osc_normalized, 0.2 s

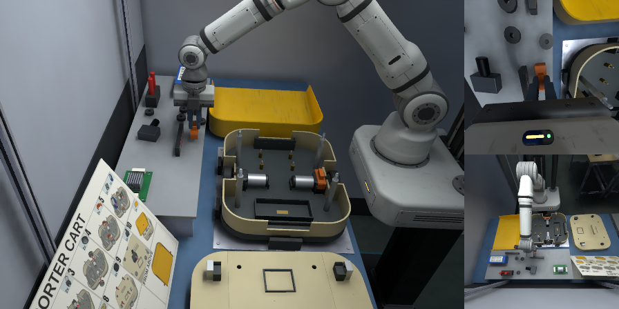R 656 -60 134, 0 0 -100, -100 -3 0, 11. Base. Camera 572 857 769, -3 -78 -63, -100 -1 6

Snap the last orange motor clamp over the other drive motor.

[-0.169, 0.169, 0.059, 0.000, 0.000, 0.000, 1.00, 0.000, 0.000, 0.000]
